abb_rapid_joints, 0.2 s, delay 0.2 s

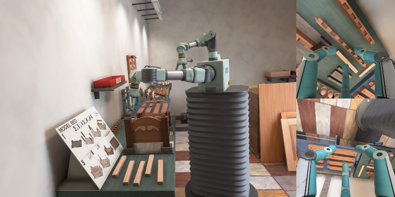R joints -14 132 27 118 -78 93 101, 363 -322 341, 0 0 -100, 0 100 0, 52, tips 0 -34 147, 29 17 147, -30 17 147. L joints 98 50 -99 100 -128 97 30, 556 298 164, 23 7 -97, 96 12 24, 50, tips 0 33 146, 29 -17 146, -29 -17 147. Torso joints 353. Base. Camera -304 1671 506, 46 -87 -17, -89 -45 -8
T_ROB_R: MoveAbsJ [-14.4,132.2,27.2,117.7,-78.0,93.1,101.2], vmax, fine, tool0;
T_ROB_R: g_MoveTo 52.0;
T_ROB_R: Set_thumb [0.0,-34.1,146.6];
T_ROB_R: Set_index [29.5,16.8,146.8];
T_ROB_R: Set_middle [-29.5,16.9,146.8];
T_ROB_L: MoveAbsJ [98.4,49.8,-99.1,100.4,-127.6,96.8,29.7], vmax, fine, tool0;
T_ROB_L: g_MoveTo 49.8;
T_ROB_L: Set_thumb [0.0,32.6,146.4];
T_ROB_L: Set_index [28.6,-16.6,146.5];
T_ROB_L: Set_middle [-28.6,-16.6,147.0];
Set_torso [352.7];
Set_base [0.0,0.0,0.0];

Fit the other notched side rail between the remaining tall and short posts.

T_ROB_R: g_MoveTo 52.4;
T_ROB_R: Set_thumb [0.0,-34.3,146.7];
T_ROB_R: Set_index [29.8,16.9,146.9];
T_ROB_R: Set_middle [-29.9,16.9,146.9];
T_ROB_L: MoveAbsJ [86.8,52.5,-97.5,94.6,-143.0,80.4,44.3], vmax, fine, tool0;
T_ROB_L: g_MoveTo 50.1;
T_ROB_L: Set_thumb [0.0,32.7,146.3];
T_ROB_L: Set_index [28.8,-16.6,146.4];
T_ROB_L: Set_middle [-28.8,-16.6,146.9];
